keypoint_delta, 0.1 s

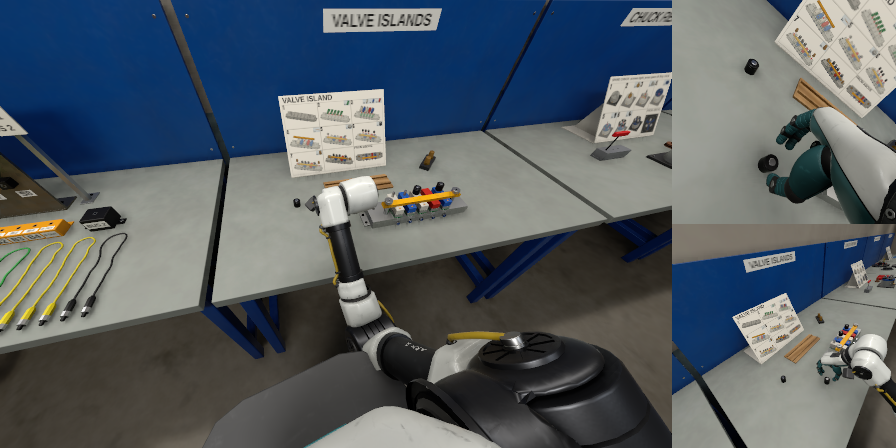R 17 513 468, 0 100 -1, -22 1 98, 40, tips 15 19 124, 24 74 125, 7 75 125, -10 40 66, -21 39 60. Base. Head -23 46. Camera 571, 1 74 67, 100 -2 0

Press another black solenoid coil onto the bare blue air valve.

R499501500501500496499500505t500500500i500500500l500500500 B500500500
